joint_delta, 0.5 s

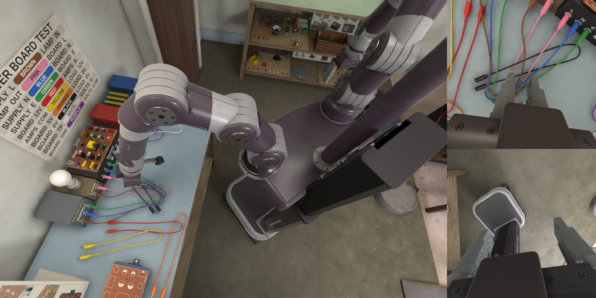R joints 52 -7 21 138 0 28 -31, 189 -353 226, 0 0 -100, -35 -94 0, 94. L joints 59 36 11 109 -31 6 40, 281 579 132, 12 30 -95, 93 -37 0, 21. Torso joints 764. Base. Camera -81 448 872, 35 -27 -90, -56 -83 4

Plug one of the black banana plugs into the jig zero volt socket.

L474356803309283589923498 B500500500
